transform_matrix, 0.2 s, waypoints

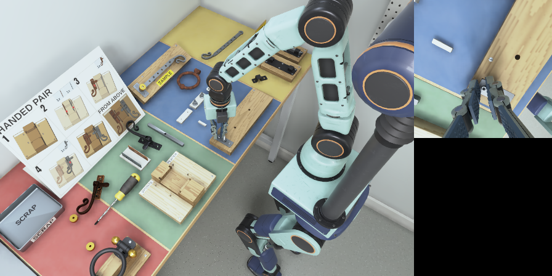R 362 98 43, 0 0 -100, -64 -77 0, 13. Base. Camera -68 633 1045, 37 -41 -83, -74 -67 -1
matrix: 0.770 -0.638 -0.005 0.362 -0.638 -0.770 -0.002 0.098 -0.002 0.005 -1.000 0.043; gripper: 0.013
base: 0.000 0.000 0.000

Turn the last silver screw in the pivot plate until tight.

matrix: 0.994 0.110 -0.008 0.363 0.110 -0.994 0.000 0.102 -0.008 -0.001 -1.000 0.043
